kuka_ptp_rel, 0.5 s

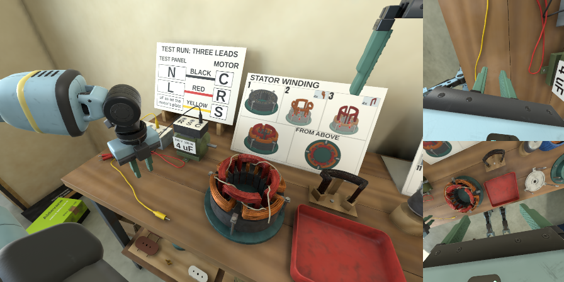R joints 162 13 -99 67 -53 106 -124, 507 -74 361, 0 0 -100, 0 -100 0, 110. L joints -8 108 38 122 97 -82 118, 415 390 75, 2 7 -100, 96 -27 0, 27. Torso joints 358. Base. Camera 207 43 435, 70 40 -59, 50 -87 0

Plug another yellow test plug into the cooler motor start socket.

R: PTP_REL {A1 -0.03, A2 0.06, A3 -0.01, A4 0.00, A5 -0.02, A6 -0.01, A7 -0.06}
L: PTP_REL {A1 1.69, A2 -18.96, A3 -0.30, A4 3.09, A5 17.11, A6 5.68, A7 -1.33}
